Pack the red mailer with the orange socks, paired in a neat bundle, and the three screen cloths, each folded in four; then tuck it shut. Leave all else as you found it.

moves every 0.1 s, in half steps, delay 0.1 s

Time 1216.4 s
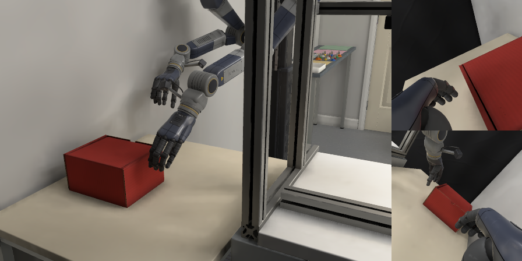C520 R473598597487592464468461413079t514500624i521594625m504593625r487594621l472595607e546547684 L477610501475597506546506589082t515502624i521404625m504404625r487404622l473404607e550552581

Rt500497500i500503500m500504500r500504500l500503499 L548468521489504497500t500503500i500498500m500497500r500497500l499497499
Rt500497500i500502500m500503500l500502499 L549468523488504495500
Rt500496500i500504500m500504500r500504500l500503499 L548466521488504495500t500503500i500498500m500497500r500497500l500498499
L548468524489504497500t500502500
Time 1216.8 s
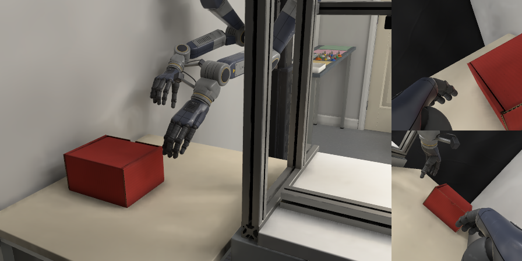C520 R473598597487592464468461413087t515496624i521598625m504598625r487598621l472597606e546547684 L487603505478598498548513587089t515505624i521402625m504401625r487401622l472402606e557559590

Rt500497500i500503500m500503500r500503500l500503498 L548472528489504497500t500502500i500497500m500497500r500498500l500497499
Rl500502499 L549476534489502497500
Rt500498500i500502500m500503500r500503500l500502499 L551478538489502497500t500502500i500498500m500498500r500498500l500498499
L551482542489502497500r500498500
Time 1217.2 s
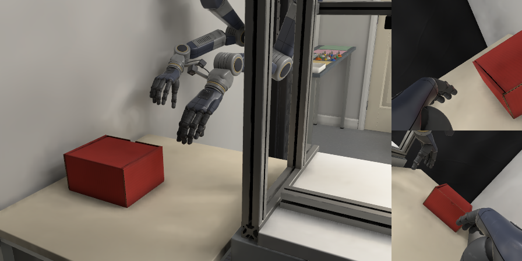C520 R473598597487592464468461413094t515492624i521602625m504601625r487601621l472601604e546548684 L497597512480597490550519584094t515508624i521398625m504398625r487399622l472399604e569565596

Rt500498499i500502499m500503500r500502500l500501499 L551484545492504498500t500502500i500498500m500498500r500497500l500498499
L552484547492504498500i500499500
Rt500498499i500502499m500502500r500502500l500502499 L553484546492502498500t500502500i500498500m500497500r500498500
Rl501500500 L553484546490502499500
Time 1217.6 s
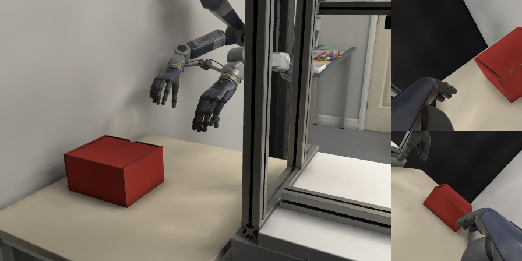C520 R473598597487592464468461413096t515490623i521600626m504604625r487604621l472602603e546548684 L508593521481597482552525581096t515510624i521396625m504396625r487395622l472397603e589571598

Rt500498500i500506498m500502500r500503500l500501500 L552486547490502499500t500502500i500498500m500498500r500498500l500499499
Rl500501499 L552486547491502496500
L548486544494502497500
Ri500503499 L529492527496502497500i500499500
